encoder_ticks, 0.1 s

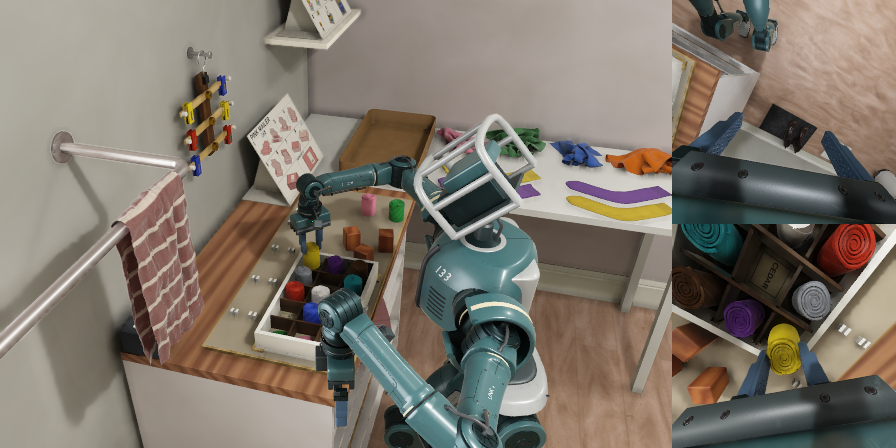R joints 78 75 -75 103 -92 94 -90, 420 -402 120, -1 0 -100, 88 47 -1, 39. L joints 113 72 -82 114 -69 114 -132, 351 328 290, -1 -1 -100, 0 100 -1, 110. Torso joints 368. Base. Camera 379 1163 1210, -2 -84 -54, -100 2 0
2933,2902,1198,3225,998,3123,1020,39,3338,2864,1112,3349,1264,3342,544,110,368,0,0,2048

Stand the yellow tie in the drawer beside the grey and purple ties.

2897,2903,1184,3224,978,3077,1019,39,3338,2864,1112,3349,1264,3342,544,110,368,0,0,2048
